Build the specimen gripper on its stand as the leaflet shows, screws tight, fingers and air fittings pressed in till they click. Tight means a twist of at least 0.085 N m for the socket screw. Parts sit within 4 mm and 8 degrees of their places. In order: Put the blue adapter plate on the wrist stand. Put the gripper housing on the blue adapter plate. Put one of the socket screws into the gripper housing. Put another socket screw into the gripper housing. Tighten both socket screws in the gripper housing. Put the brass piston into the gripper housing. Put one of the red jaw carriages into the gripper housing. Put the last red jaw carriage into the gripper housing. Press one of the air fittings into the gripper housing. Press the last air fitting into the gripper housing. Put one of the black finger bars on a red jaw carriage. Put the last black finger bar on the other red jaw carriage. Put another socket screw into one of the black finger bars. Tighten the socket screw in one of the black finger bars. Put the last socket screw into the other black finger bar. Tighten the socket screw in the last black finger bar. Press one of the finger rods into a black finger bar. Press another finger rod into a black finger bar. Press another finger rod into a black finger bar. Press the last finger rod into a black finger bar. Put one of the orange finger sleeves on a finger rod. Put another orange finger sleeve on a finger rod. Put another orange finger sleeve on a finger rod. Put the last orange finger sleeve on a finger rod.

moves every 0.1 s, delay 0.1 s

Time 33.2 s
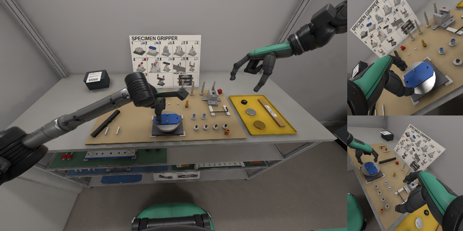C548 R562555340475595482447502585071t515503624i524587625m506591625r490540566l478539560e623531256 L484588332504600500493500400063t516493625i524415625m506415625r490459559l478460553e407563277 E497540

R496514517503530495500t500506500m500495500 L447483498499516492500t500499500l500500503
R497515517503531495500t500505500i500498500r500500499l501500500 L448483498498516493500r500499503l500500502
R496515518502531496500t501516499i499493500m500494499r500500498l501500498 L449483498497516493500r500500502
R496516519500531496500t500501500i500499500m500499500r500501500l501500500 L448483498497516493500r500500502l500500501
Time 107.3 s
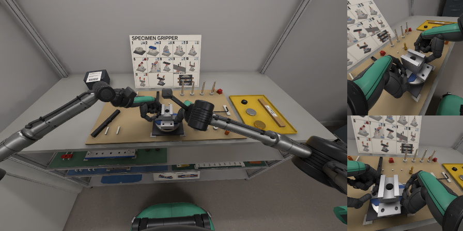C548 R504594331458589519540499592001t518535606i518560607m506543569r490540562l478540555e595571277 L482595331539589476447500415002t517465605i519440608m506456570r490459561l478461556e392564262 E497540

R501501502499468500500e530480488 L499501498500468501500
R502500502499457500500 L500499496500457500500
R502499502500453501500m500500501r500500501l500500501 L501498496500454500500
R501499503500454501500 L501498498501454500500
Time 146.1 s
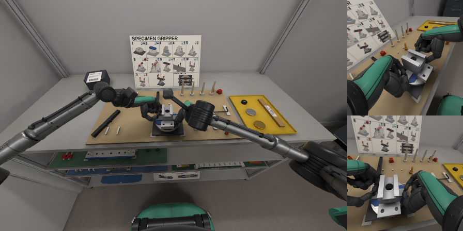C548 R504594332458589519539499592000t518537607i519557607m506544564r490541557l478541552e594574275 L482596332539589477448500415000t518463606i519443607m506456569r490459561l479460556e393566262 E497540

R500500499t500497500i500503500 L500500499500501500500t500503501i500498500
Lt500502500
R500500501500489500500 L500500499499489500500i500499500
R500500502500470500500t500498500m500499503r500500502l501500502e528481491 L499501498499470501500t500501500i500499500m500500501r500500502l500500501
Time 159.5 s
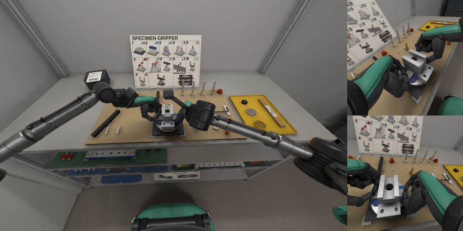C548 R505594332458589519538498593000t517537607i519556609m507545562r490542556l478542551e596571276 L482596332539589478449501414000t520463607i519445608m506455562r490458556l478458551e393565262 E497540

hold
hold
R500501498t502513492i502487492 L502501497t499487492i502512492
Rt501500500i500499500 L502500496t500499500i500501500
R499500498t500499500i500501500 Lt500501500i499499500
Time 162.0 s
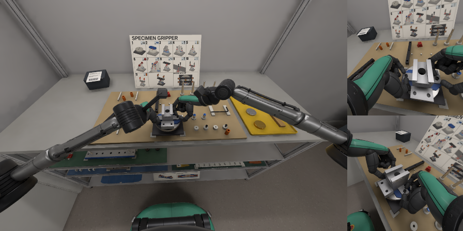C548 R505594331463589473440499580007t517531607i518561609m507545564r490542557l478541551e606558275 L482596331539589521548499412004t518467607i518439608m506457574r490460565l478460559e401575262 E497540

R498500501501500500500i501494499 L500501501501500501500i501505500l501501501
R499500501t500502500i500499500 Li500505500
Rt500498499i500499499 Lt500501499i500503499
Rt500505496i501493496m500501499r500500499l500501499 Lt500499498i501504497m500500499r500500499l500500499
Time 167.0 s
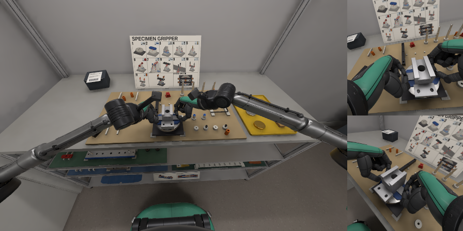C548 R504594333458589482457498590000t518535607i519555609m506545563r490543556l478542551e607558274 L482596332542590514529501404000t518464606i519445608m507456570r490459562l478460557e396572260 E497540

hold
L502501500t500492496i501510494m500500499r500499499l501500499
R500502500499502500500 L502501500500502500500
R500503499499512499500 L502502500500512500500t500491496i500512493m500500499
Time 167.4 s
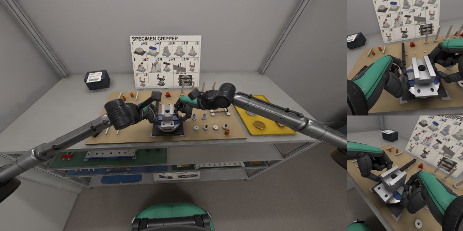C548 R504594333458589482457498590000t518535607i519555609m506545563r490543556l478542551e608558274 L482596332542590513529501404000t518464606i522444608m507456569r490459562l479460556e396572260 E497540

R500503498499522499500 L502502501499523500500
R500503498500527499500 L502502501499527500500t501489495i499513492m500500499r500500499l500500499
R500503498500526500500 L502502501500526500500
R500502499500517500500 L501502500501517500500t501488494
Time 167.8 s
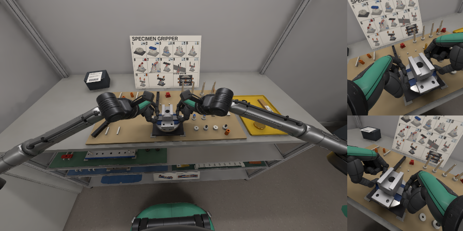C548 R505595332455589495487499599000t518536607i519555609m506545563r490543556l478542551e607561273 L482596332545590499498500400000t518464607i520445608m507456568r490459561l479460555e392568259 E497540

R500502499500507500500 Lt501487493i501514492m500500499l500499499
hold
Lt501486492i502515491r500499499
Lt501485491i502515490
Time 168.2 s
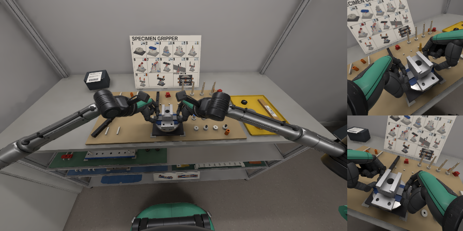C548 R505595332454589500498499600000t518536607i519555609m506545563r490543556l478542551e605563273 L482596332544589496488501401000t519464607i520445608m507456567r490459560l478459554e390566258 E497540

hold
Lt502484490i503516489m500499499r500500499
hold
R500502499500502500500 L501503498499502500500t503483489i504517489m500500499l500500499
R500502499500511500500e494504504 L501503499499512500500
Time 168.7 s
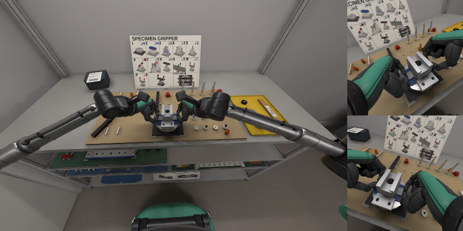C548 R505595332454589500498499600000t518536607i519555609m506545563r490543556l478542551e605563273 L482596332544589495488501401000t518464607i519445608m507455566r490458559l478459554e391566258 E497540

R500503498499522500500 L501503499499522501500t502481488i504518488m500500499r500500499
R499503498499527500500 L501503500500527501500
R499502498500526500500 L501503500500527500500
R499502499500517500500 L501502499500517499500t501480486i504519487m500500499r500499499l501500499
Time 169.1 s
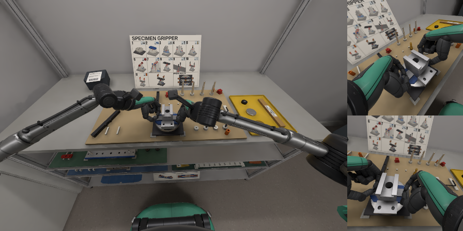C548 R505594332456589514529499596000t518536607i519555609m506545563r490543556l478542551e601566275 L482596332540590481457500410000t520464607i519445607m507456565r490458558l478459553e391563261 E497540

hold
Lt501479485
Lt501478485i505520486m500500499l500499499
hold
Lt501477484i505521485r499500499
hold
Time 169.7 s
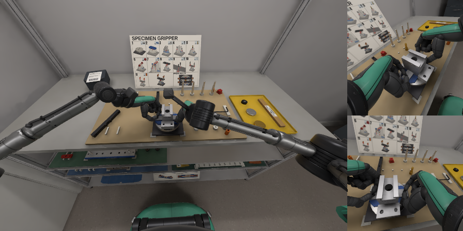C548 R505594332458589518538499593000t518536607i519555609m506545563r490543556l478542551e596569277 L482596332539589478449501414000t520464607i519445608m507456564r490458557l478458551e392563262 E497540

Lt501477482i505522483
Rt502518488i504482486 Lt501481487i504517488
R499501499t501507496i502493496 L501502497t500493497i501507497
R499501498t500499500i500501500 L500501496t500501500i500499500
R498501498t500498500 Lt500502500
R498500498t500497500i499502500 Lt500503500i500498500
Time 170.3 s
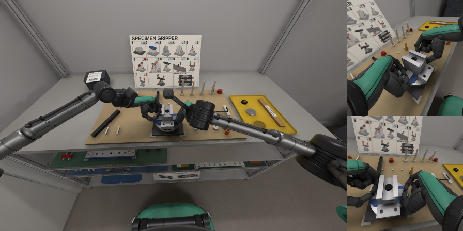C548 R505594332458589518538499592000t518536606i520555608m506545563r490543556l478542551e596569277 L482596332539589478449501414000t520464607i519445608m507456564r490458557l478458551e392563262 E497540

Rt500496500i499502500 Lt500504500i500498500
Rt500496500i499504500 Lt500503500i499497500
Rt500498501 Li499497500
Rt500499501i499503500
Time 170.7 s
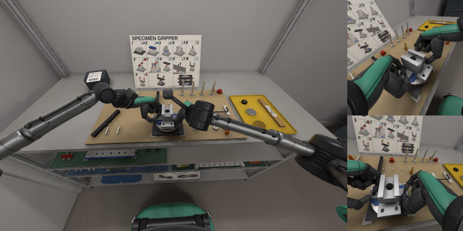C548 R504595332458589518538499593004t518532606i518559608m506545563r490543556l478542551e596569277 L482596331539589477449501414004t520467607i518441608m507456564r490458557l478458551e391563262 E497540

R500500500500497500500i500502500 Lm500500501r500500501l500500501
R500501501500481500500e518486493 Lt499500500m500501505r500500502l501502503
R501501502500464500500 Lt498499500m500500506r500502506l500501503
R502501502500455500500 Lm500500506r500501504l501503504
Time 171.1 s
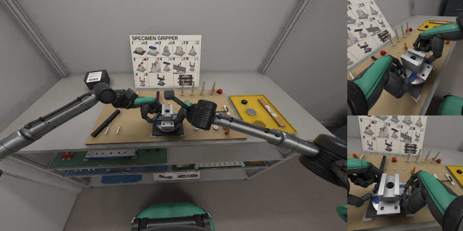C548 R504595332456589513527499596006t518532607i518561608m506545563r490543556l478542551e600567276 L482596331539589478449501414006t520468607i518439608m507456566r490458558l478459553e392563262 E497540

R502501503500454501500i500500501 L501500500m499500505r500500504l501502503
R501501504500456501500e510477503 Lr500500502l501501503
R500501504500459501500t499500500i500499500m500499505r500498505l500498504 Lm500500502r500500502
R500500503500471501500t499505500i500495500m500499512r500497510l501498509 Lr500500502
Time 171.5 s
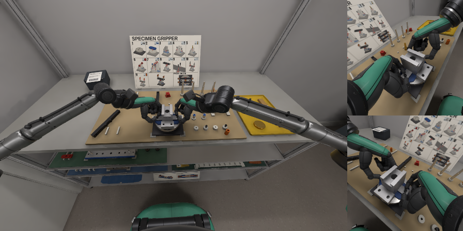C548 R504595331458589483462499592005t518532606i518560608m506545563r490543556l478542551e608557274 L482596331539589478449501414005t518467607i518439608m506457572r490459563l479462557e391563262 E497540

R499500503l501498508 Lt500500499m500500501l500500501
Ri500495500 Lr500501501
Rt500498500i501495500r500500502 Lr500501501
Rt500499499i500498499 Ll500499501
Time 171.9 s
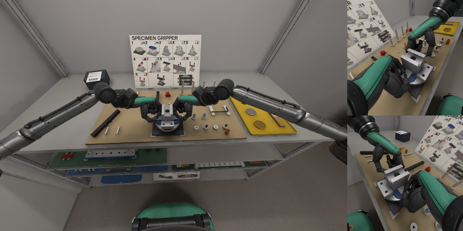C548 R504594332463589473440499580000t518535607i518556608m506543574r490540565l479539559e606555276 L482596331539589478449501414004t518467606i518439608m506457573r490459565l479461558e391563262 E497540

Rt501509494i502490493m500500498r500500498l500500498
Rt502519488i504483486m500500497r500500497 Lm500500501
R501500499500501500500t503523485i505479483m500500497r500500497l501500497
R501501498500513500500t503520487i505481485m500500497r500500497l501501497e503507492
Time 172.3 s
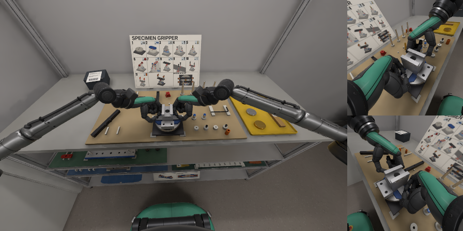C548 R504594332463589473440499580000t518535606i519555608m506544573r490540564l479539558e606555276 L482596331539589478449501414004t518467606i518439608m506457574r490460566l478461559e391563262 E497540

R501501497500530500500t502519488i504482487m500500497r500500497e503518486
R502501497500541500500t503522486i505479484m500500497r500500497l500500498
R501501497500546500500t503524484i505477482m500500497r500500497l500500498
R501501497500547500500m500500497l500500498
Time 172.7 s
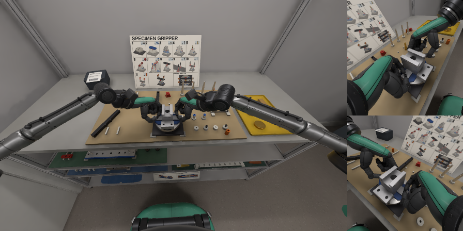C548 R504594332456589488473499596000t517536606i519555608m507544569r490540561l479540555e607561272 L482596331539589477449501414004t518467606i518439608m506457574r490460566l478461559e392563262 E497540

R500501497500547500500t504523484m500500497r500501497l500501498
R500501498500536500500i505477481m500500497l500501498
R499501499500518500500t504522485i505478482
R499501499t502512494i502488493m500500499r500500501
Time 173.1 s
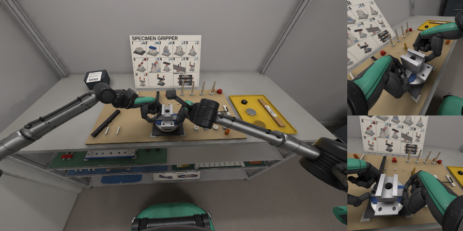C548 R505594332457589517535499594000t517536606i519555609m507544565r490541557l478540552e597571275 L482596331539589478449501414004t518467606i518439608m506457574r490460566l478461559e392563262 E497540

R499501498500501499500t501500500i501500500m500500502l500499501
Rt500499500i500501500m500500502
R498501498t500498500i500502500
Rt499497500i499502500
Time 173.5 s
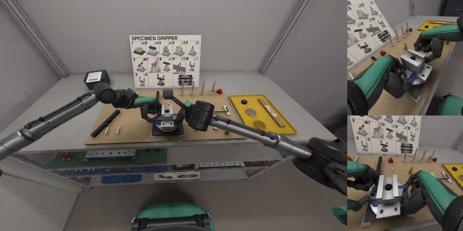C548 R505595332458589519539499592000t517536606i519556609m507544566r490541558l478540553e595571276 L482596331539589478449501414004t518467606i518439608m506457574r490460566l478461559e391563262 E497540

Rt500496500i500503500
R500500500500488500500t500496500i500503500
R501501502500469500500t500498500i499503500
R501501502499457500500i499502500
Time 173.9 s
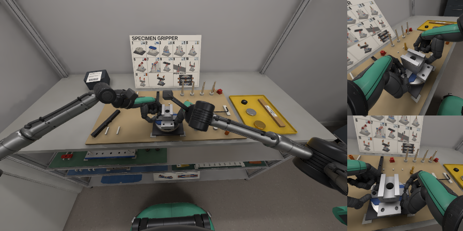C548 R504595332457589516533499594004t517532606i519559608m507544566r490541558l478540553e597571275 L482596331539589478449501414004t518467606i518439608m506457574r490460566l478461559e392563262 E497540

R501501502499453501500
R501501503499453501500
R501501504500455501500t501500500i500500501m500500508r500499508l501499507
R499500504500465502500t501506498i501494498m500500507r500500506l501500506
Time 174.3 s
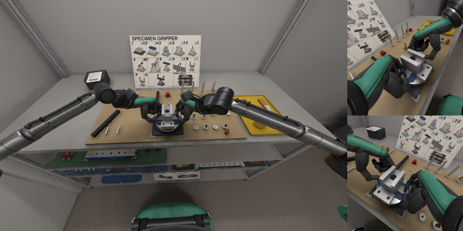C548 R504595331458589486468500595005t517532605i518560607m507544566r490541558l478540553e606561272 L482596331539589478449501414004t518467606i518439608m506457574r490460566l478461559e391563262 E497540

R498500503500482502500t502514494i503487493m500500502r500501502l501501502
R499499502t503522488i504481487m500500497r500500497l501500498
Rt503520488i503481486r500500497l500500497
Rt502521487i502480486m500500497r500500497
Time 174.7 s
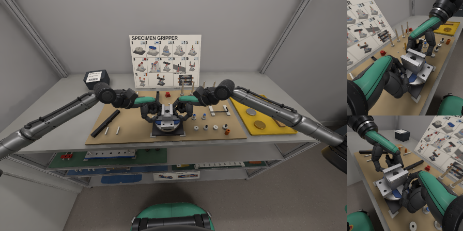C548 R505595332463589473440500580000t519536605i522557607m507543570r490541563l479540557e605560275 L482596331539589477449501414004t518467606i518439608m506457574r490460566l478461559e391563262 E497540

Rm500500497r500500497l500501498
R498500500500501500500m500500497r500500497l501501498
Rt504521485i505479484m500500497l501501498e501497500
R499501499500508500500m500500497r500501498l500501498
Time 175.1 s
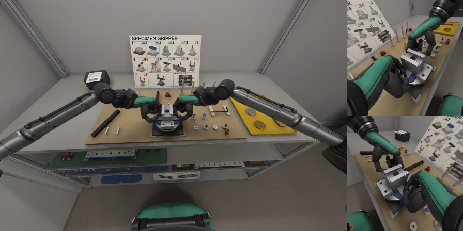C548 R505594332463589473440499580000t517537606i519556608m507543567r490540559l479540554e605560275 L482596331539589478449501414004t518467606i518439608m506457574r490460566l478461559e391563262 E497540

R499502498500525499500m500501498e505508490
R500502497500538499500
R500502496500544500500t505521485m500501499r499501499l500501499
R499502497500547500500
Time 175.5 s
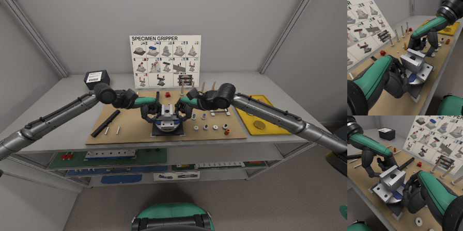C548 R505594332457589486468500595000t516537605i519556608m507544564r490541557l479541552e606562272 L482596331539589477449501414004t518467606i518439608m506457574r490460566l478461559e391563262 E497540

R498502497500548500500
R498501498501541500500
R498501499501523500500
R498501500t504513492i503487491
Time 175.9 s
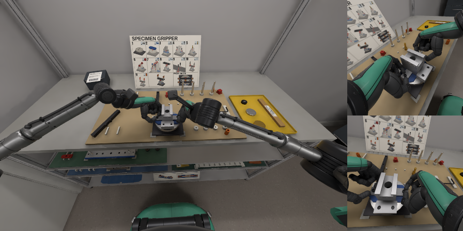C548 R505595332457589516532499595000t516537605i519556608m507545563r490542556l478542551e597572274 L482596331539589478449501414004t518467606i518439608m506457574r490460566l478461559e391563262 E497540

R498501499t501502499i501497499
R498501499499501500500t500499500i500501500
R497501499t500498500i500502500
R497500499500501500500t500497500i499502500
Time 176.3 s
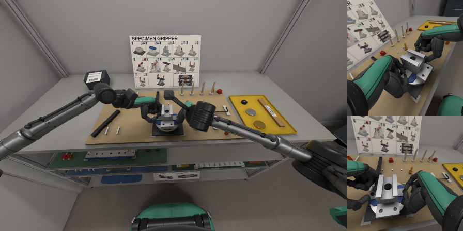C548 R505595332458589519539499592000t516537605i519556608m507545563r490542556l478542551e595573275 L482596331539589478449501414004t518467606i518439608m506457574r490460566l478461559e391563262 E497540

R499500499t500496500i500503500
R500500500500494500500
R501500502500475500500t500499500i500502500
R501501503500459500500
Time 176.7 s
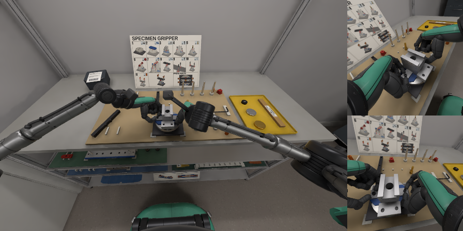C548 R504595332457589517536499593003t515534605i519560607m507545563r490542556l478542551e596573275 L482596331539589478449501414004t518467606i518439608m506457574r490460566l478461559e392563262 E497540

R502501502499453500500
R502501503499453500500
R501501504500455501500
R500500504500461502500t501501502i499502501m499499511r500498510l501497508
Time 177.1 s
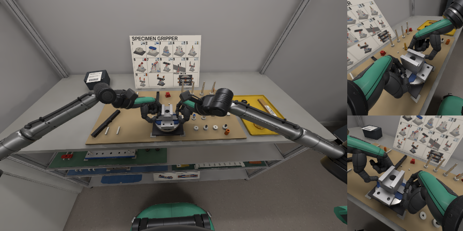C548 R504595331457589488473500596003t516534604i519560607m507545563r490542556l478542551e606563272 L482596331539589478449501414004t518467606i518439608m506457574r490460566l478461559e391563262 E497540

R499500503500477502500t501503502
R499500502
Rt500503501
Rt500498500
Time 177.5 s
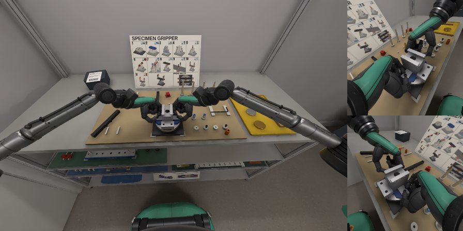C548 R504595332463589473440499580001t517536606i518562608m506543573r490540566l479539559e605561274 L482596331539589478449501414004t518467606i518439608m506457574r490460566l478461559e391563262 E497540

Rt501501498i501496498m500500499r500500499l500500499
Rr500500498
Rt500502499m500500498r500500497l500500498
R500500500500505500500t500503499i500497499m500500498r500501498l500501498
